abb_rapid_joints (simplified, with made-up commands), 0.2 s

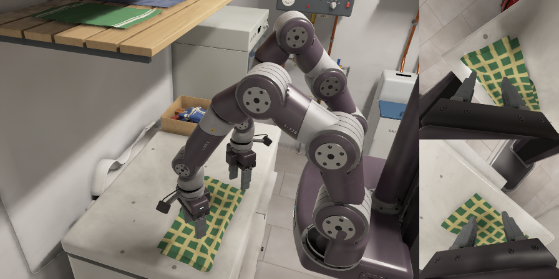R joints -18 32 -4 136 10 17 -41, 336 -85 96, -3 5 -100, -75 66 5, 55. L joints -6 17 34 100 5 33 -129, 401 143 95, -6 -5 -100, 76 -65 -1, 55. Torso joints 738. Base. Camera 162 770 812, 26 -80 -54, -95 -32 2
T_ROB_R: MoveAbsJ [-18.3,31.7,-3.7,136.1,10.4,16.8,-40.6], v10, fine, tool0;
T_ROB_R: g_MoveTo 55.1;
T_ROB_L: MoveAbsJ [-5.8,17.0,33.6,99.9,5.5,32.5,-129.3], v10, fine, tool0;
T_ROB_L: g_MoveTo 55.3;
Set_torso [738.2];
Set_base [0.0,0.0,0.0];

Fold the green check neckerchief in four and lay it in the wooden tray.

T_ROB_R: MoveAbsJ [-20.6,32.2,-4.0,135.1,8.2,16.8,-27.8], v60, fine, tool0;
T_ROB_R: g_MoveTo 62.1;
T_ROB_L: MoveAbsJ [-7.4,19.9,32.1,95.9,4.6,35.0,-135.3], v150, fine, tool0;
T_ROB_L: g_MoveTo 62.3;
Set_base [0.0,-0.2,0.0];
